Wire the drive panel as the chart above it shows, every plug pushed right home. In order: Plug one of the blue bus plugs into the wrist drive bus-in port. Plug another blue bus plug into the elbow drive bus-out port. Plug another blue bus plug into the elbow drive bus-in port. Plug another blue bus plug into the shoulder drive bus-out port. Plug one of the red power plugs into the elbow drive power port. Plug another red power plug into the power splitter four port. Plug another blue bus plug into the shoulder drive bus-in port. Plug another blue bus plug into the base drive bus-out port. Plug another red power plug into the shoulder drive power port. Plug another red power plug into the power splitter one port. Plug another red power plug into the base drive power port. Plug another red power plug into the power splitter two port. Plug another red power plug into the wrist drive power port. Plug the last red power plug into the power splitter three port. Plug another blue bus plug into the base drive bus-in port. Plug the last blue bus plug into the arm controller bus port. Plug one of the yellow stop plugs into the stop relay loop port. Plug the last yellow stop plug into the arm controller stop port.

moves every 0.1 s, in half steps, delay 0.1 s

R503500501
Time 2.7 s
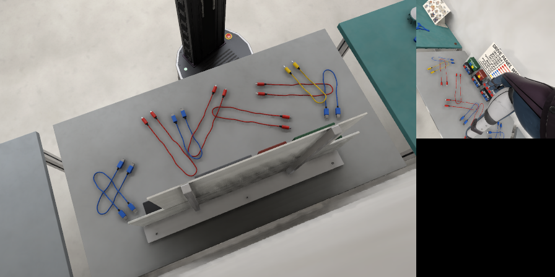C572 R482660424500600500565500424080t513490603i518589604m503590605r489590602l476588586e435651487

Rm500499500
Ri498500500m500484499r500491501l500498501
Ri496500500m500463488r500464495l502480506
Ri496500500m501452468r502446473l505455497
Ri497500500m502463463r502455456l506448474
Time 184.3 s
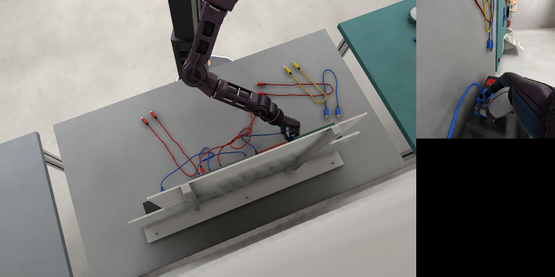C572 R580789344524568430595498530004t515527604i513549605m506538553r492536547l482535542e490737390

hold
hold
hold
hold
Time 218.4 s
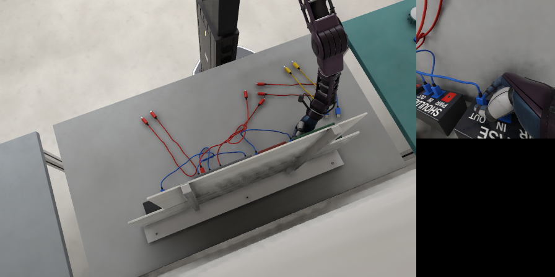C572 R581791342451502413492599507013t517522604i513558605m506537554r492536548l482535544e591704394

Rt498500500i500499500m500500505
Rr500499504l500499503
R506498512t499500500
R519498528r500500502l500500501
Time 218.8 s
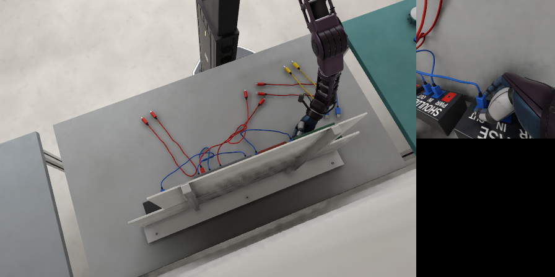C572 R581791342451502413492599507015t514520604i513559605m506537561r492534554l482533549e591704394

R530496545502500495500m500500501
R537490555504500487500l501500501
R530482554509500478500
R512472546511500470500
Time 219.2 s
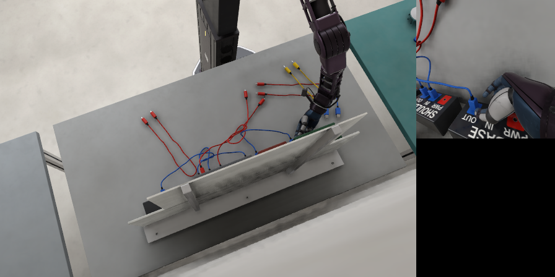C572 R587790349452505413496600508015t513520604i513559605m506537562r492534555l482533549e593701394

R495466539512500467500
R489464535514502466500
R489464535516502465500
R489462535515500463500
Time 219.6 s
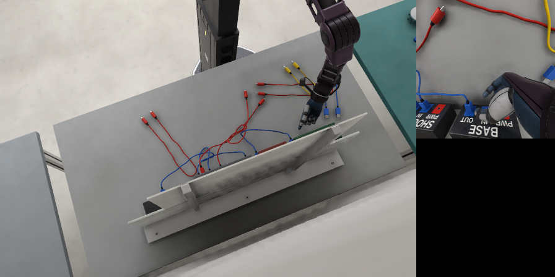C572 R588784358455525414521596517015t513519604i513559605m506537562r492534556l482533550e593682391

R489464535513500464500
R489464535514500466500
R490472530511502474500
R493484517506502486500
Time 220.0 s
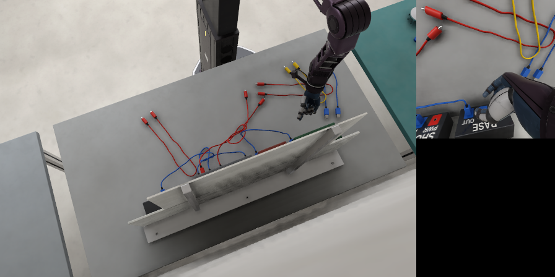C572 R586778365464543417543586526015t513519604i513559605m506537562r492534556l482533550e593670392

hold
hold
R501500502500500500500
hold
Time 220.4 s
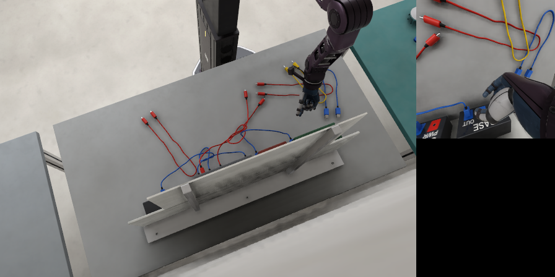C572 R586777366465546418547584527015t513519604i513559605m506537562r492534556l482533550e592669392

hold
B500500499
B496502492
B488506479
B480511465
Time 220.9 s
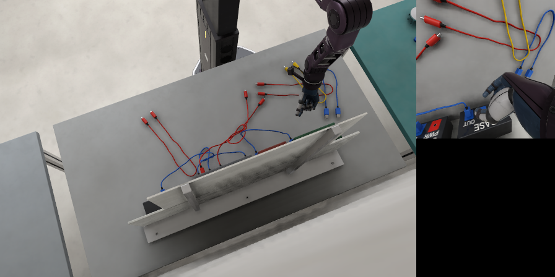C572 R583777365464545419547584526015t513519604i513559605m506537562r492534556l482533550e587669390

B473515451
B468518440
B465520433
B462522429
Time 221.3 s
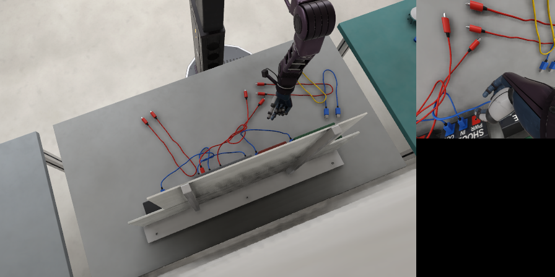C572 R547777362451546425551584518015t513519604i513559605m506537562r492534556l482533550e553669386

B461522428
B463522429
B466520435
B471517445
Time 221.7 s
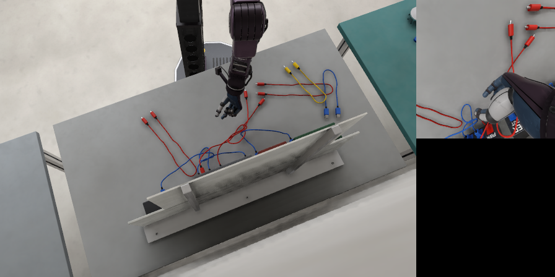C572 R500777367437546437554584507015t513519604i513559605m506537562r492534556l482533550e512669389

B477513457
B484508470
B492504486
hold
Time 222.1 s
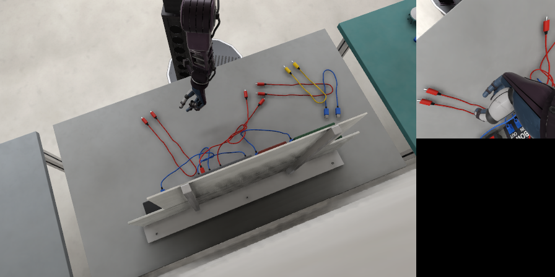C572 R475777374430546445554584501015t513519604i513559605m506537562r492534556l482533550e494670393

hold
R504498503
hold
hold
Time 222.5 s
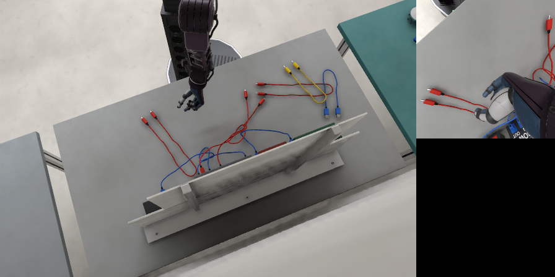C572 R476777374430546445554584501015t513519604i513559605m506537562r492534556l482533550e494670393

hold
hold
R504498500508504494500t500497500i500504500
R507496501518510486500t500492500i500508500
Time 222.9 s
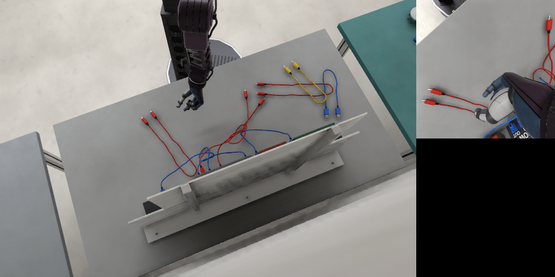C572 R476777374430546445554584501016t513519604i513559605m506537562r492534556l482533550e494669394

R513494503527514482500
R522494504534516478500
R538494508536518475500
R552494509537520472500
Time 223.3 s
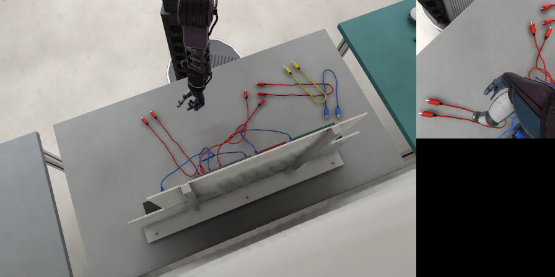C572 R478777375432561459563577509026t513512604i513566605m506537562r492534556l482533550e495665394

R563496513537520472500
R573498515537520472500
R587498521543522469500
R599500526546524467500
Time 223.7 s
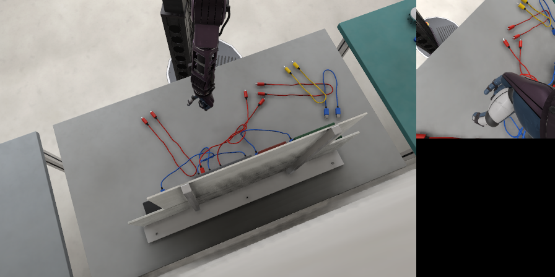C572 R490776377442580486578560517027t513512604i513567605m506537562r492534556l482533550e504663394

R608504528548524467500
R611508529550524466500
R610512531550524466500
R606516531548524467500
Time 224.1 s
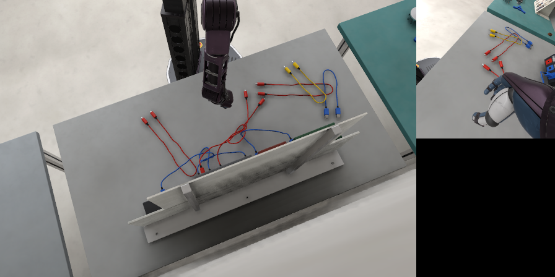C572 R511778383462590521592534518027t513512604i513567605m506537562r492534556l482533550e508670392

R588518527542522472500
R568518519535520476500
R552522514529518478500
R541530515526516480500
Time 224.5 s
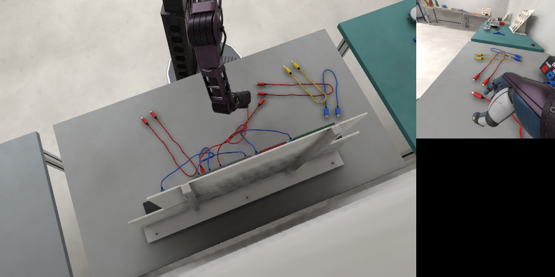C572 R531781389487583554599509510027t513512604i513567605m506537562r492534556l482533550e493692394

R531540516518510486500
R522542516508504494500
R513528512
R505512506500500500500
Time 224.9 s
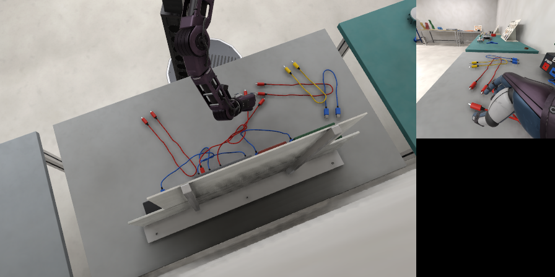C572 R537788391497578563600500505027t513512604i513567605m506537562r492534556l482533550e490708398

hold
hold
hold
R504508512t500506500i500495500
